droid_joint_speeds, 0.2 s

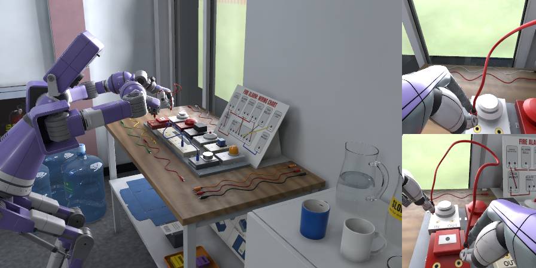R joints 134 0 -92 85 50 -79 125, 607 173 906, 24 44 -87, 91 -42 3, 0, tips 15 37 124, 16 59 125, 6 45 63, -10 43 56. L joints 117 48 -68 77 65 -58 64, 731 252 907, 23 -45 -87, -91 -42 -2, 0, tips 15 -37 124, 16 -58 125, 7 -45 63, -10 -43 56. Torso joints 263. Base. Camera -60 -1703 1552, 42 83 -36, 89 -45 1

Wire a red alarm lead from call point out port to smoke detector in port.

[-0.08, -0.16, -0.02, -0.32, 0.10, 0.06, -0.17, 1.00, 0.000, 0.000, 0.000, 0.000, 0.000, 0.000, 0.000, 0.000, 0.000, 0.000, 0.000, 0.000, -0.09, 0.05, -0.12, -0.05, 0.15, 0.39, 0.05, 1.00, 0.000, 0.000, 0.000, 0.000, 0.000, 0.000, 0.000, 0.000, 0.000, 0.000, 0.000, 0.000, 0.001, 0.000, 0.000, 0.00]
